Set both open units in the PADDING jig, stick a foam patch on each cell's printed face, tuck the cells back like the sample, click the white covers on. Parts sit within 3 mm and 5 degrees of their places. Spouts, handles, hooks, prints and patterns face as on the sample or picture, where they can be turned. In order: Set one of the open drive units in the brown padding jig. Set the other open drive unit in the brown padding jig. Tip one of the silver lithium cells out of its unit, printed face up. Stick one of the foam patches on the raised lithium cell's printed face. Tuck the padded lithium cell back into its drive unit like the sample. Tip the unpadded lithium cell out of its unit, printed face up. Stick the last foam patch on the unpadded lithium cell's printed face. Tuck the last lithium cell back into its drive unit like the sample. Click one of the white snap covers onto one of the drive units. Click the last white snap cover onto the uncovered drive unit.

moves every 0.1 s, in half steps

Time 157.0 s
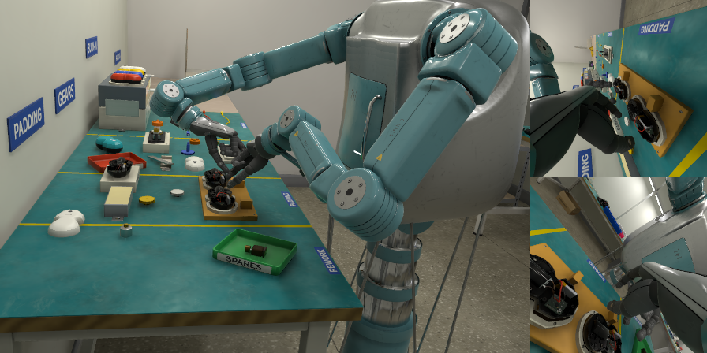C518 R483584527532592476595470511012t517539625i521588625m506545563e492529579 L486584507433574492513501401026t515482624i515425626m507457575e542562421

R500476500e494482507 L500474500
R500486500e496490505 L500484500
hold
hold
hold
B500500497
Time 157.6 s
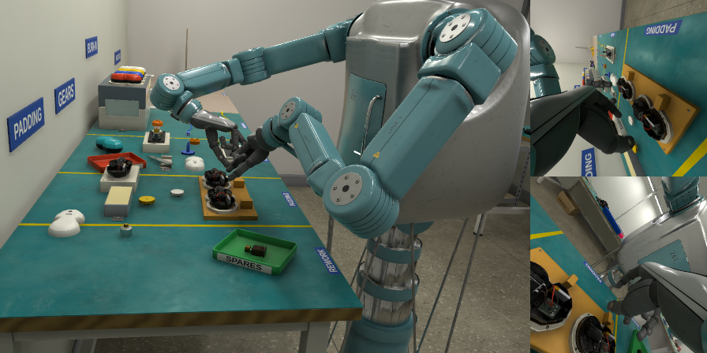C518 R483580527532592476595470511012t517539625i521588625m506545563e492527580 L486580507433574492513501401026t515482624i515425626m507457575e540561421

B501498488
B502496475
B502494462
B503492450
L500500500 B504490441
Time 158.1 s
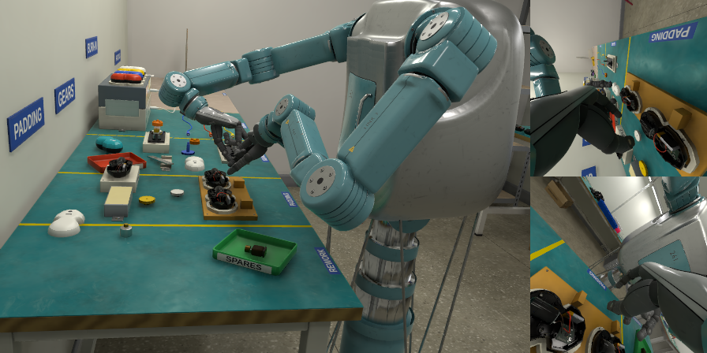C518 R485580541529592473595470500012t517539625i521588625m506545563e499527593 L486580521433574500502501400026t515482624i515425626m507457575e530561429

B504489435
B504489430
B504488427
B504488427
B504489430
